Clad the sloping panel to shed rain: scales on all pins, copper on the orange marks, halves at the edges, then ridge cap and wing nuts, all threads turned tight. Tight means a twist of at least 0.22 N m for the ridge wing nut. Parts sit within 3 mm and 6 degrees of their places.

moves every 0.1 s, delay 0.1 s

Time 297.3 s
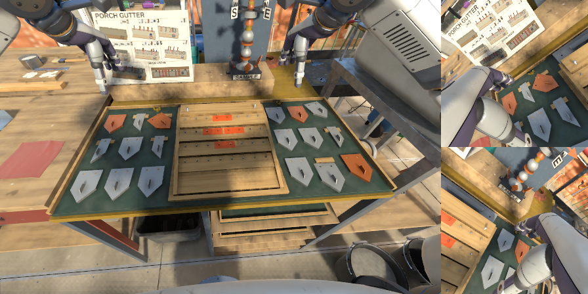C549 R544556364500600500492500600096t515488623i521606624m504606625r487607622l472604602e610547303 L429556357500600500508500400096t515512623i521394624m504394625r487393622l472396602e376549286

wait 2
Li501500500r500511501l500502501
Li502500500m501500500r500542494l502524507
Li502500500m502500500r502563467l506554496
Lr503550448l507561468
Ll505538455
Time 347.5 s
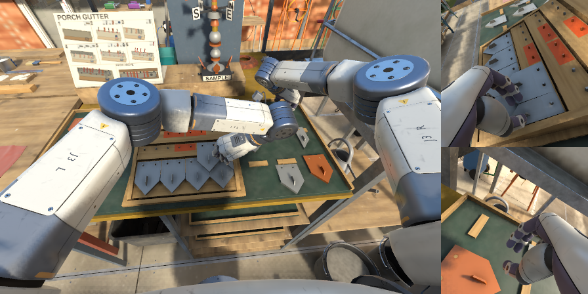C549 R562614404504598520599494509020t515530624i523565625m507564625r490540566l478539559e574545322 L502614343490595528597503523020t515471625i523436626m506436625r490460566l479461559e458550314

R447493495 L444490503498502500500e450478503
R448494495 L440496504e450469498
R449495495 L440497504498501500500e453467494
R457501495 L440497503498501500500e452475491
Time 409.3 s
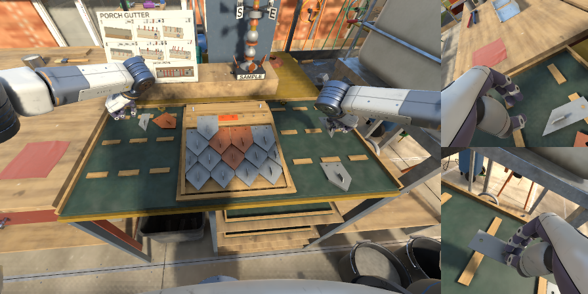C549 R601614374505596528599493507000t515541624i524554625m507554625r490541558l479540552e618544294 L407608384493597521600505509020t515471624i524436625m506436625r490460566l479461560e400542304

R442486496e474491524 L447507510
R442487496501500501500e471489524 L459515508499500500500
R442486497502500501500r499501499e469492524 L473522505
R442487496e468496523 L488518502
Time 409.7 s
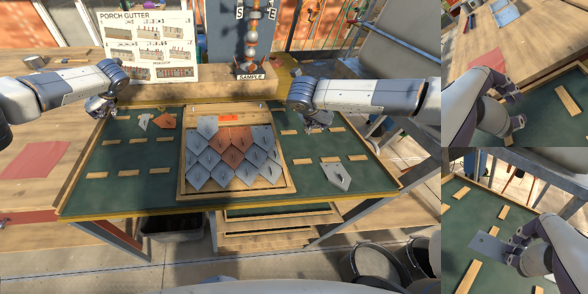C549 R578608373505595530599493507000t515541624i524554625m506554625r490542557l478541551e608540304 L387612388494598519600505508020t515471624i524436625m506436625r490460566l479461560e396546303

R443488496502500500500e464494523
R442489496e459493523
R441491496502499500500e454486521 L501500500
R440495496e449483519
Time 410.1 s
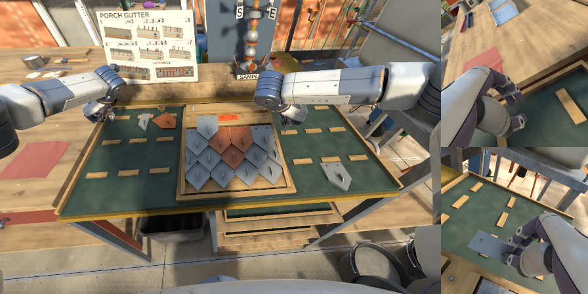C549 R554603371505594533600492506000t515541624i524554625m506554625r490542556l478541551e594538313 L383616389494598519600505508020t515471624i524436625m506436625r490460566l479461560e396549303

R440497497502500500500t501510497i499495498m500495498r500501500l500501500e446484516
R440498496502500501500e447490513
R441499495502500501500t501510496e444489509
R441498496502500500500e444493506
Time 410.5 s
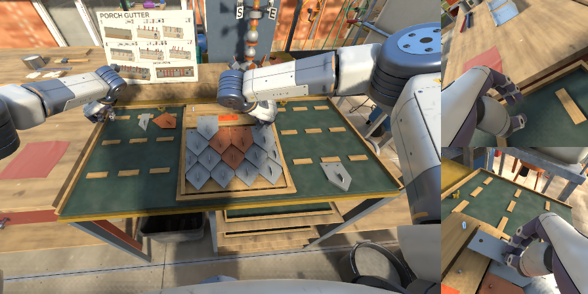C549 R530602370505593535599492507000t515540624i524554625m506554625r490543556l478542551e573532320 L384617389494598519600505508020t515471624i524436625m506436625r490460566l479461560e396549303

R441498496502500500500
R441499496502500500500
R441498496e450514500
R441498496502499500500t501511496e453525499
